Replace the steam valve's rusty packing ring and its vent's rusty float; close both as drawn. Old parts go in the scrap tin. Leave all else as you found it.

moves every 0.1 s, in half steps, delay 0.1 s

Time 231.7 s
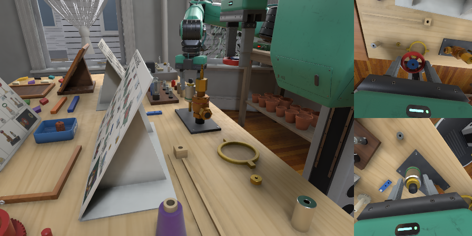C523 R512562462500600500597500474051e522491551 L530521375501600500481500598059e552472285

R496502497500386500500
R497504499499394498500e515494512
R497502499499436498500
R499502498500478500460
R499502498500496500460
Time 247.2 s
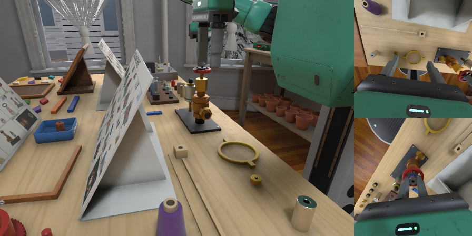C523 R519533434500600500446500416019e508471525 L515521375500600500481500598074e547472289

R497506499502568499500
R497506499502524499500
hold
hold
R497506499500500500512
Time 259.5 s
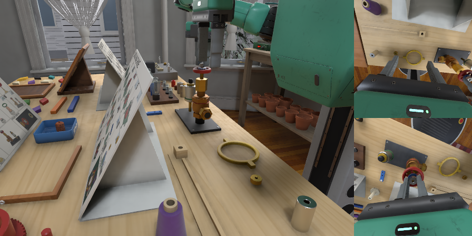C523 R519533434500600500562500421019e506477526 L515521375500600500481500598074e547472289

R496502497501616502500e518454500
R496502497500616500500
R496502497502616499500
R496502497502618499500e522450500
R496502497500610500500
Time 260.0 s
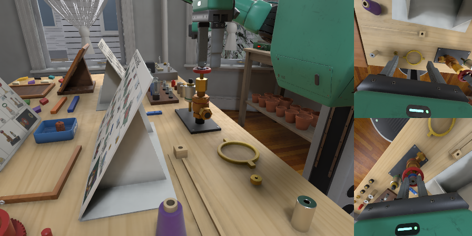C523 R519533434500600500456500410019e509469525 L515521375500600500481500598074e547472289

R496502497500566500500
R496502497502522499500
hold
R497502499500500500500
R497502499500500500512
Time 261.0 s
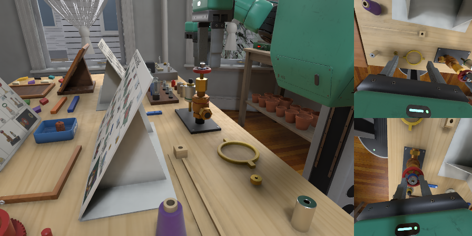C523 R519533434500600500417500445031e510465524 L515521375500600500481500598074e547472289

R497502499499406498500e502508508
R497502499499386498500
R497502499498384501500
R497504499498384501500e500512509
R498502496499384498500
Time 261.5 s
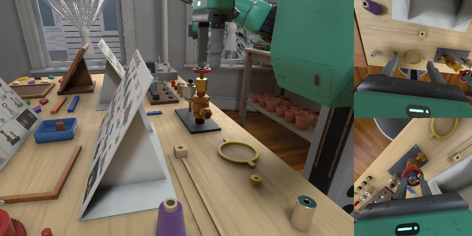C523 R519533434500600500484500401031e508471525 L515521375500600500481500598074e547472289

R498502496500384500500
R496502497500384500500e498510505
R497502499499382498500
R497502499499382498500e500508504
R497504499500384500500
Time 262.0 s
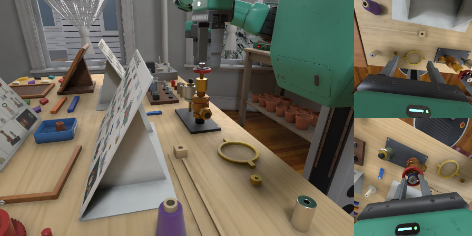C523 R519533434500600500582500443031e505479525 L515521375500600500481500598074e547472289

R499502498500384500500
R496502497499384498500e498508501
R496502497499384498500
R497502499500384500500
R497502499500382500500e498506501
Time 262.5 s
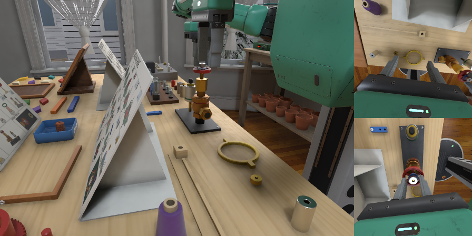C523 R519533434500600500587500549031e503486525 L515521375500600500481500598074e547472289

R497504499499382498500
R498502496499384498500
R496502497500384500500e497504495
R496502497500384500500
R497502499499384498500e499504498
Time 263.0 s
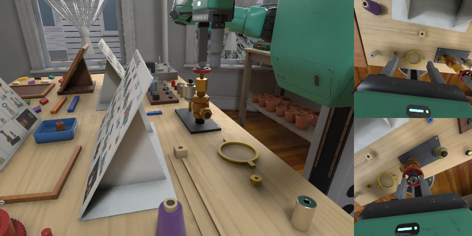C523 R519533434500600500493500600031e502493524 L515521375500600500481500598074e547472289

R497504499499382498500
R497502499500382500500
R499502498500392500500e496504493
R498502496500434500500
R496502497500478500468
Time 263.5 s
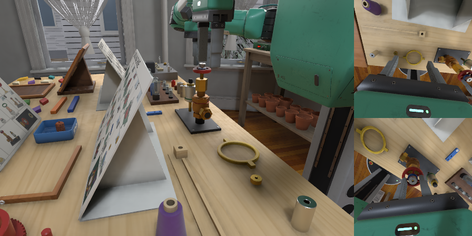C523 R519533434500600500408500539031e501499523 L515521375500600500481500598074e547472289

hold
hold
hold
R497502499500508500500
R497504499500550500500
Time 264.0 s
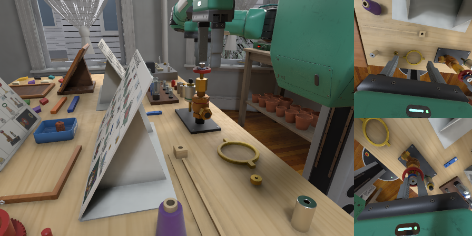C523 R519533434500600500405500530019e500499523 L515521375500600500481500598074e547472289

R497504499500594500500e505466506
R497504499502612499500
R497504499502616499500e506460504
R497504499500616500500
R497504499500618500500
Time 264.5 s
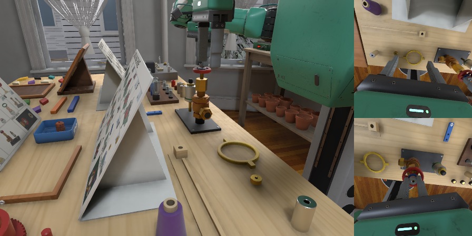C523 R519533434500600500457500590019e501495524 L515521375500600500481500598074e547472289

R497504499500618500500e510458502
R498504496500616500500
R498504496500616500500
R498504496500616500500e511458503
R498504496500616500500
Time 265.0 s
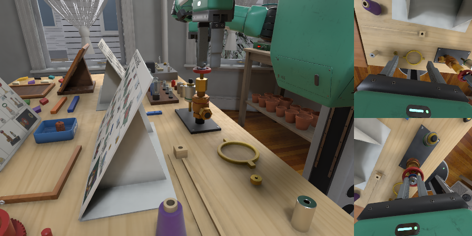C523 R519533434500600500563500578019e503489525 L515521375500600500481500598074e547472289

R498502496500616500500
R496502497500616500500e513458503
R496502497500618500500
R498504496500618500500
R496502497500616500500e515458503
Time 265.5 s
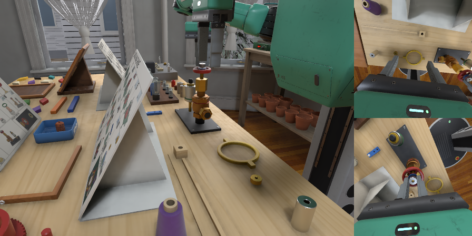C523 R519533434500600500597500477019e505481526 L515521375500600500481500598074e547472289

R496502497500616500500
R496502497502616499500e516454501
R496502497502616499500
R496502497501618502500
R496502497501618502500e521454501
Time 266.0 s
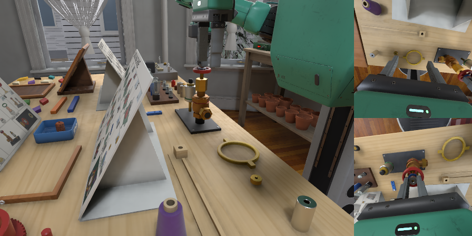C523 R519533434500600500522500402019e507474526 L515521375500600500481500598074e547472289

R496502497500616500500
R496502497500616500500
R496502497502608499500e522450500
R496502497502568499500
hold
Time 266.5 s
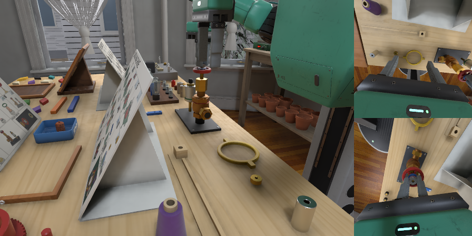C523 R519533434500600500423500436019e510466525 L515521375500600500481500598074e547472289

hold
R497502499500500500500
hold
hold
R496502497500500500512
hold
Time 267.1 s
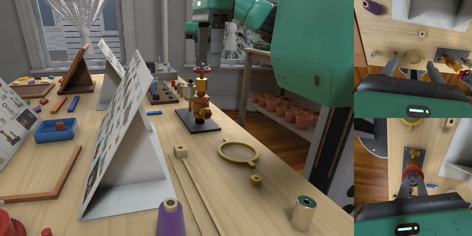C523 R519533434500600500417500445019e510465525 L515521375500600500481500598074e547472289

hold
hold
R497502499500492500500
R497502499500452500500
R497502499499410498500
R497502499499394498500
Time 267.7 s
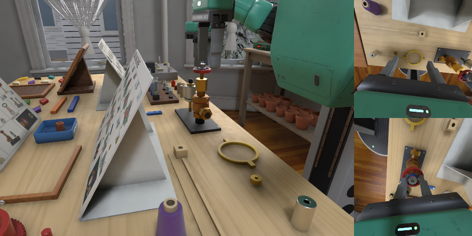C523 R519533434500600500426500432031e510466525 L515521375500600500481500598074e547472289

R497502499500390500500e499508507
R498504496500390500500
R498502496500390500500
R497502499499390498500e501508506
R497502499499390498500
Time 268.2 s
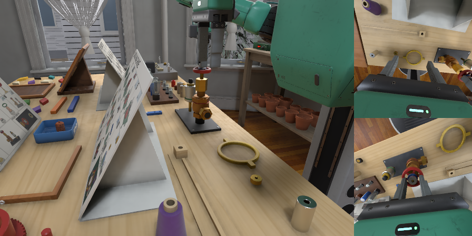C523 R519533434500600500522501402031e507474525 L515521375500600500481500598074e547472289

R497502499498390501500
R496502497498390501500e500508504
R497504499499390498500
R499502498499390498500
R497502499500390500500e500502500
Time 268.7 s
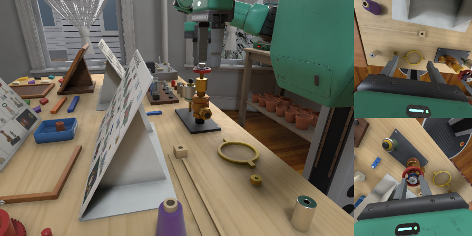C523 R519533434500600500596500471031e505481526 L515521375500600500481500598074e547472289

R496502497500390500500
R498502496500390500500
R497504499499390498500e499508498
R497502499499390498500
R497502499500390500500
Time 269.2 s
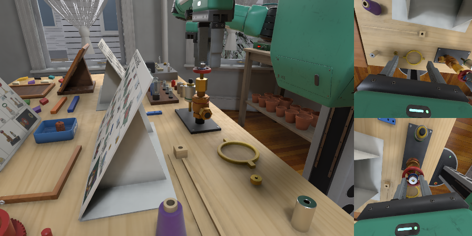C523 R519533434500600500572500570031e503488525 L515521375500600500481500598074e547472289

R496504497500390500500e497504495
R496502497500398500500
R499502498500438500500
R497502499500478500469
hold
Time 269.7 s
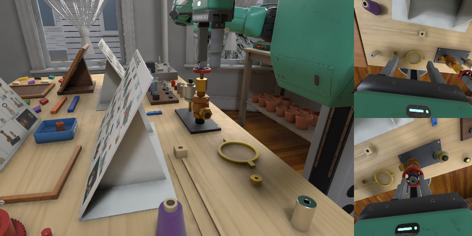C523 R519533434499600500490500599031e502493524 L515521375500600500481500598074e547472289

hold
hold
R499502498501510497500
R499502498499550498500
R498502496500592500500e507464505
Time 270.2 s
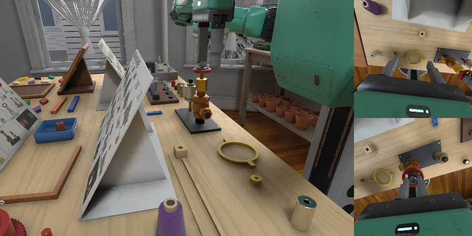C523 R519533434500600500491500600021e502493524 L515521375500600500481500598074e547472289

R498502496500612500500
R498502496500614500500e511456503
R498502496500616500500
R498502496500616500500
R498502496500614500500e511462503
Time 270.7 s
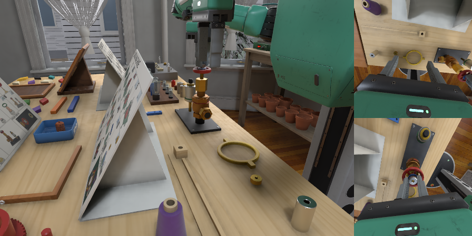C523 R519533434500600500580500560021e503487525 L515521375500600500481500598074e547472289

R498502496500614500500
R496502497500616500500e513458504
R496502497500616500500
R496502497500616500500
R496502497500614500500e516458501
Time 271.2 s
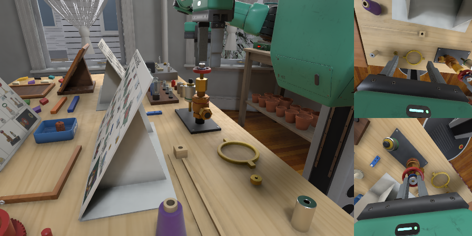C523 R519533434500600500590500455021e505480526 L515521375500600500481500598074e547472289

R496502497502614499500
R496502497502616499500e518454500
R496502497501616502500
R496502497501616502500
R499502498500614500500e521454501
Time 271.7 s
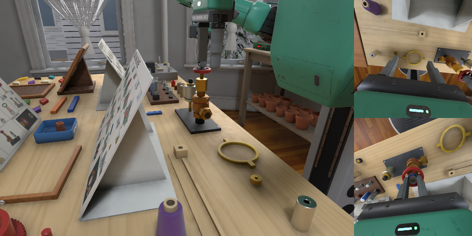C523 R519533434500600500500500400020e507473525 L515521375500600500481500598074e547473289

R498502496500608500500
R496502497500568500500
R496502497500524500500
hold
hold
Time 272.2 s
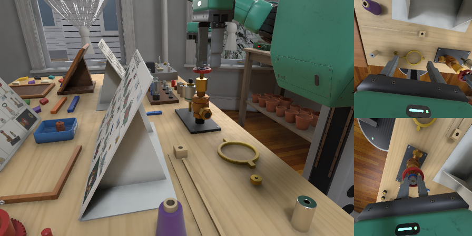C523 R519533434500600500433500426020e509468525 L515521375500600500481500598074e547472289

R496502497499500498516
hold
R497502499500500500500
R499502498
R499498498500498500500
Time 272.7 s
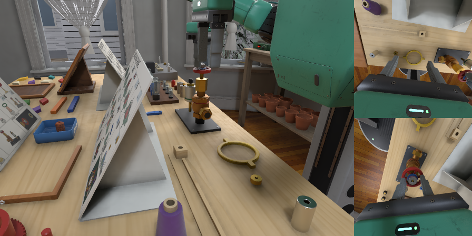C523 R519533434500600500432500426036e509468525 L515521375500600500481500598074e547472289

R497482499500494500500
R496466505500488500500
R492454524500474500500
R488446547499460498500
R484444569499452498500
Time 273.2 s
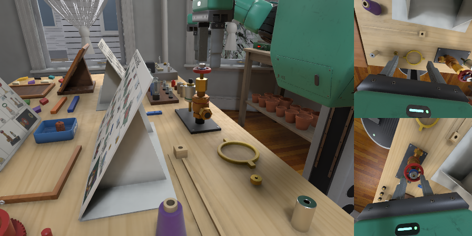C523 R519526436500600500441500419036e512467528 L515521375500600500481500598074e547472289

R481446582500452500500e566504585
R481452582500452500500
R483458576502452499500
R485470559502452499500
R488482538500456500500
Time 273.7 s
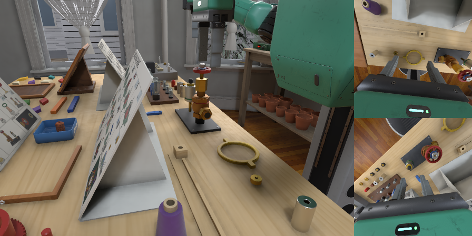C523 R515511458500600500483500401036e525472547 L515521375500600500481500598074e547472289

R491494518500472500500
hold
hold
R498500496
hold
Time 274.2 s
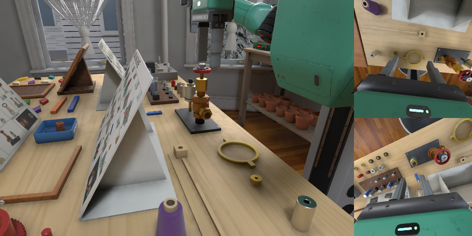C523 R514509463500600499505499400036e528475551 L515521375500600500481500598074e547472289

hold
hold
hold
hold
hold
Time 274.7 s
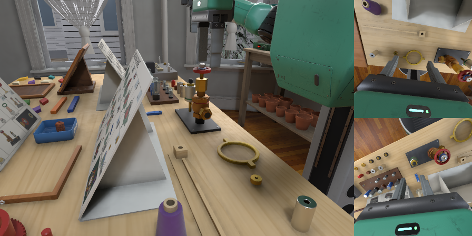C523 R514508463500600500505500400036e527475551 L515521375500600500481500598074e547472289

hold
hold
hold
hold
hold
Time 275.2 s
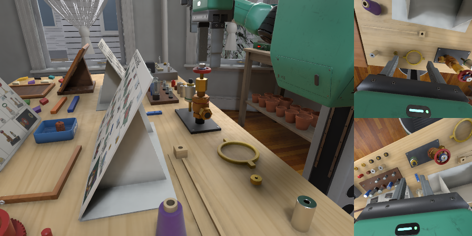C523 R514508463500600500505500400036e527475551 L515521375500600500481500598074e547472289

done
